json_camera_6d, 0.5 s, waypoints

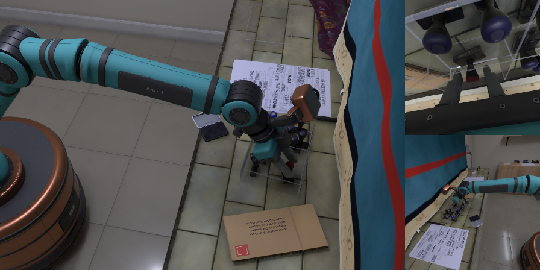R 220 78 1042, 58 66 47, 34 -73 59, 38. Camera 1750, -1 -64 -77
{"arm": {"position": [0.220, 0.078, 1.042], "rotation": [-0.738, 0.182, 0.650, 0.345, -0.727, 0.594], "gripper": 0.038}}

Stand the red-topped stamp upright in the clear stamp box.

{"arm": {"position": [0.181, 0.013, 0.986], "rotation": [-0.737, 0.183, 0.650, 0.344, -0.727, 0.594], "gripper": 0.068}}
